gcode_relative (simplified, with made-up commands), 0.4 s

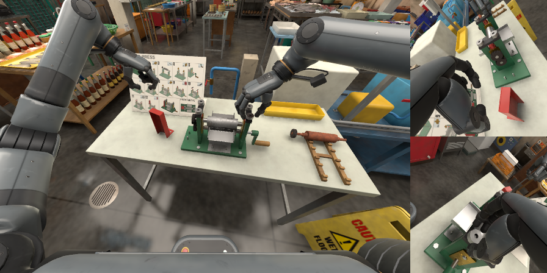R 498 -156 1009, 0 0 -100, -3 100 0, 30, tips 16 24 123, 26 71 125, 6 70 124, -13 40 66. L 610 229 1039, -1 0 -100, -12 99 0, 17, tips 17 -23 108, 26 -70 109, 6 -44 75, -13 -40 67. Base. Head 0 49. Camera 129 0 1312, 66 0 -75, 0 -100 0

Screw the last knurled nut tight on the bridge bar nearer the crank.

T1 G91 G1 X-0.1 Y0.0 Z-1.4 A0.0 B0.0 C0.0 S22.7
T1 M100 (thumb) 0.0 6.3 -0.1
T1 M100 (index) -0.1 -4.7 0.0
T1 M100 (middle) 0.0 -5.0 -0.2
T2 G91 G1 X0.0 Y0.0 Z0.0 A0.0 B0.0 C0.0 S16.5
